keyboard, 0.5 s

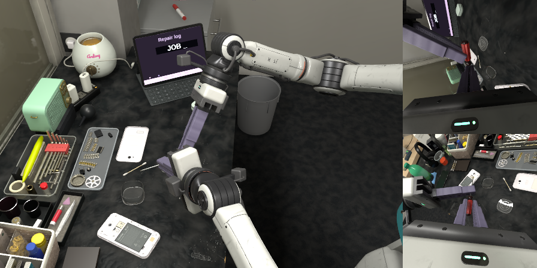R -39 662 607, -38 77 -52, -18 49 85, 16. L -86 683 585, -46 51 73, 26 86 -44, 2. Camera 819, 0 71 71, 100 0 0

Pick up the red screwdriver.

R> z12 L> x2
